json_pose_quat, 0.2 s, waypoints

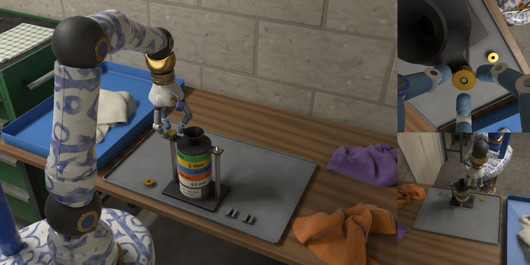R 414 166 205, 3 -6 -100, -75 65 -6, 33, tips 0 -24 147, 21 12 146, -21 12 147. Base. Camera -129 -690 912, 49 65 -58, 79 -61 -3
{"arm": {"position": [0.414, 0.166, 0.205], "rotation": [0.001, -0.415, 0.909, -0.035], "gripper": 0.033, "thumb": [0.000, -0.024, 0.147], "index": [0.021, 0.012, 0.146], "middle": [-0.021, 0.012, 0.147]}, "base": [0.000, 0.000, 0.000]}

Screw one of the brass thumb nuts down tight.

{"arm": {"position": [0.414, 0.166, 0.201], "rotation": [-0.006, -0.623, 0.781, -0.034], "gripper": 0.029, "thumb": [0.000, -0.021, 0.147], "index": [0.019, 0.011, 0.146], "middle": [-0.019, 0.011, 0.147]}}
